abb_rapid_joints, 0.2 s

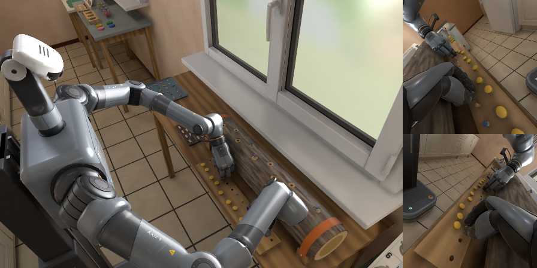R joints 41 64 -52 89 111 -68 -79, 529 -261 896, 0 0 -100, -13 99 0, 6, tips 17 36 123, 24 58 125, 6 58 124, -13 40 67. L joints 53 41 -68 96 87 -51 -38, 518 -12 895, 0 0 -100, 4 100 0, 4, tips 17 -37 124, 24 -57 125, 6 -58 124, -13 -40 67. Torso joints 739. Base. Camera 197 -682 1802, 26 69 -67, 90 -43 -10
T_ROB_R: MoveAbsJ [40.7,64.2,-51.7,88.5,110.9,-67.9,-79.2], vmax, fine, tool0;
T_ROB_R: g_MoveTo 5.6;
T_ROB_R: Set_thumb [16.7,36.0,123.5];
T_ROB_R: Set_index [24.5,57.6,124.6];
T_ROB_R: Set_middle [5.6,58.4,124.3];
T_ROB_R: Set_ring [-13.1,40.0,66.7];
T_ROB_L: MoveAbsJ [53.4,40.7,-67.8,95.9,86.7,-51.4,-37.8], vmax, fine, tool0;
T_ROB_L: g_MoveTo 3.6;
T_ROB_L: Set_thumb [16.6,-37.3,123.8];
T_ROB_L: Set_index [24.4,-57.0,124.7];
T_ROB_L: Set_middle [5.6,-57.8,124.4];
T_ROB_L: Set_ring [-13.1,-40.0,66.9];
Set_torso [739.1];
Set_base [0.0,0.0,0.0];

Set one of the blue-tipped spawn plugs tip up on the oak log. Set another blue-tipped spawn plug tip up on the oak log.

T_ROB_R: g_MoveTo 0.0;
T_ROB_R: Set_thumb [16.7,39.9,123.5];
T_ROB_R: Set_index [24.5,52.7,124.7];
T_ROB_R: Set_middle [5.6,54.4,124.3];
T_ROB_R: Set_ring [-13.2,39.8,66.2];
T_ROB_L: g_MoveTo 0.0;
T_ROB_L: Set_thumb [16.6,-42.3,123.8];
T_ROB_L: Set_index [23.9,-52.0,124.8];
T_ROB_L: Set_middle [5.6,-52.8,124.4];
T_ROB_L: Set_ring [-13.2,-39.9,67.1];
Set_base [0.1,0.0,0.0];
